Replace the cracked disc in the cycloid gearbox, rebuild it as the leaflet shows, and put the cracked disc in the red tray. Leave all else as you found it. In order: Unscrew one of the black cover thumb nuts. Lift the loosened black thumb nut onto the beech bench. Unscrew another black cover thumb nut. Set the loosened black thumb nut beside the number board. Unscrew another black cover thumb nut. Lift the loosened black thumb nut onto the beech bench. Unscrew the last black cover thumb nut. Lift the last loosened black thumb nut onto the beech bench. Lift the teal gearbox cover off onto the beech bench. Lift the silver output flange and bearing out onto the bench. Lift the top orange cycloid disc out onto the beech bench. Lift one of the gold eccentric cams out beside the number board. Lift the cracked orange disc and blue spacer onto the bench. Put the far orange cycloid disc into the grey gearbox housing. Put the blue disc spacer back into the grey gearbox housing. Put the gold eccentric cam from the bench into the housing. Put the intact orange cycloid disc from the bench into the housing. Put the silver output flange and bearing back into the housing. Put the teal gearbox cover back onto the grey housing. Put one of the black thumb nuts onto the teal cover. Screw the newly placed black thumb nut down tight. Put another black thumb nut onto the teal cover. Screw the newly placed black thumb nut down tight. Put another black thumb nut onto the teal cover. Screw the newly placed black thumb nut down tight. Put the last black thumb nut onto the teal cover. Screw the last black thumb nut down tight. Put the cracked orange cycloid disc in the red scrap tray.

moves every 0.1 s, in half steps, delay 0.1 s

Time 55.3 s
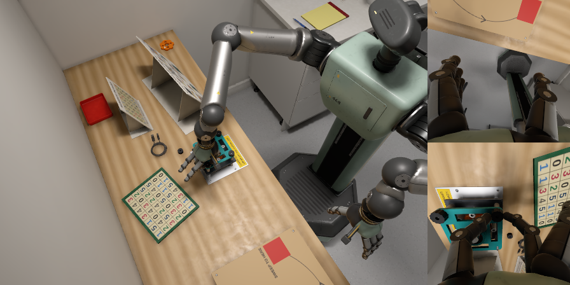C559 R485771395496600498415495447020t500478646i523603628m500515648r477603628e508677465 L595732317500600500440500580126t500576645i523426647m500426647r477426647e669650313

hold
R504500502500452502500
R504500500500406502500e506482497
R504500502500388500500
R506500503500386500500
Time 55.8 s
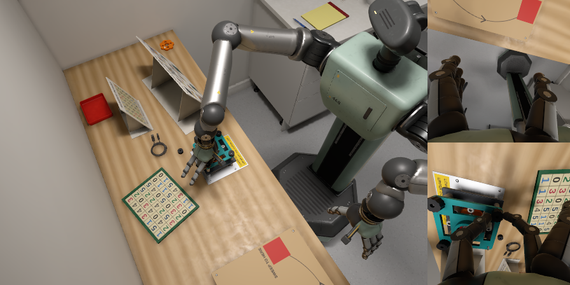C559 R485771395496600496437495422019t500478646i523603628m500515648r477603628e508675465 L595732317500600500440500580126t500576645i523426647m500426647r477426647e669650313

R506500503500384500500e507484489
R506500503500384500500
R504500502500386500500e503496488
R504500504500388500500e497512490
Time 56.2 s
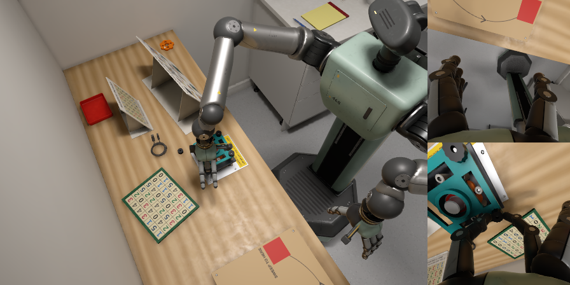C559 R486771395500600495518495402019t500478647i523603628m500515648r477603628e510671464 L595732317500600500440500580126t500576645i523426647m500426647r477426647e669650313

R504500504500386500500
R504500504500388500500t500502498m500498498e502504482
R504500504500386500500t500503496m500497496e500508484
R504502504500386500500t500504495m500498497
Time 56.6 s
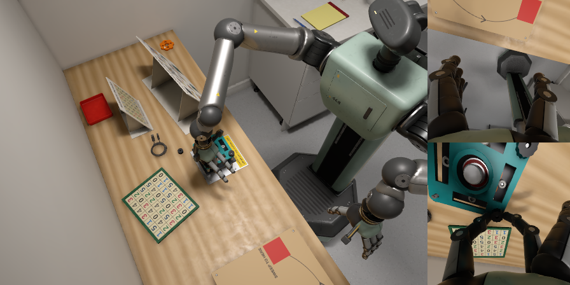C559 R486771395504600498585496448020t500477647i523603628m500514648r477603628e510672462 L595732317500600500440500580126t500576645i523426647m500426647r477426647e669650313

R502500504500386500500t500506494m500496496e504502480
R502498502500386500500t500508495m500494497
R502496502498384500500t500510497m500492498e504502482
R502494502498386500500
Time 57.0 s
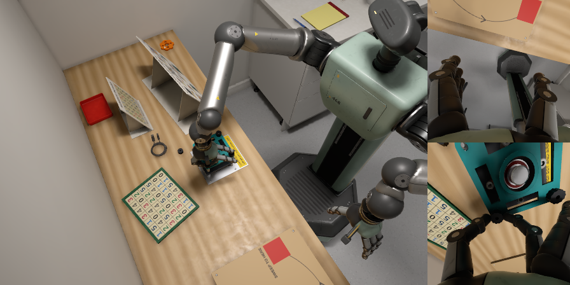C559 R486771396505600502595495529020t500477643i523603628m500515645r477603628e511672459 L595732317500600500440500580126t500576645i523426647m500426647r477426647e669650313

R502496502498386502500e503498486
R504496502500386502500e501502490
R504496502500386500500
R502496502500386500500e501502494
